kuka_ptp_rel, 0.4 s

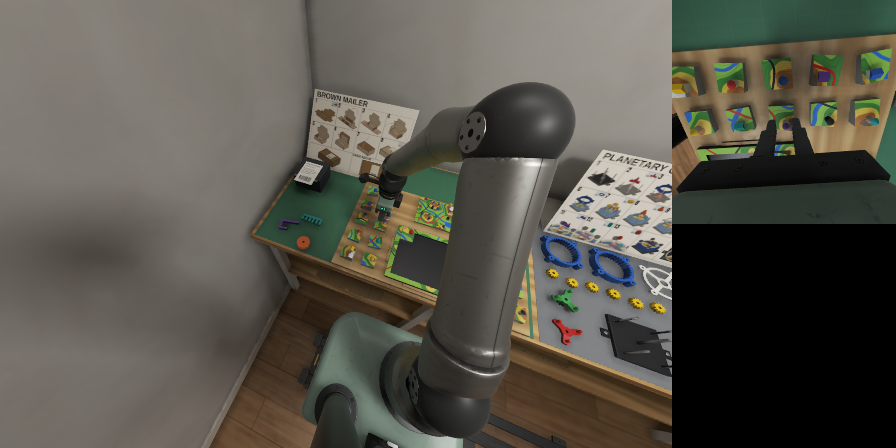R joints -17 34 8 110 -8 36 -61, 486 193 76, 0 0 -100, 100 1 0, 22. Torso joints 526. Base. Camera -2 176 724, 51 20 -84, 37 -93 0

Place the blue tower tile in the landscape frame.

PTP_REL {A1 -5.12, A2 2.70, A3 0.32, A4 -5.36, A5 -0.37, A6 2.79, A7 5.00}
